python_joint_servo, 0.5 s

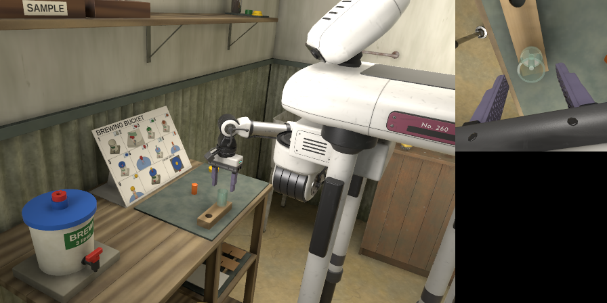R joints 94 89 -84 135 -86 94 -52, 543 -155 117, 0 0 -100, 100 4 0, 62. Torso joints 631. Base. Camera -4 817 722, 45 -80 -39, -85 -51 8
arm.servo_j([1.644, 1.558, -1.474, 2.348, -1.505, 1.649, -0.905])
arm.gripper.move(0.062)
torso.move(0.631)
base.move(0.000, 0.000, 0.000)

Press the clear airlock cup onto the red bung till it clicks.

arm.servo_j([1.658, 1.502, -1.608, 2.355, -1.641, 1.583, -0.915])
arm.gripper.move(0.022)
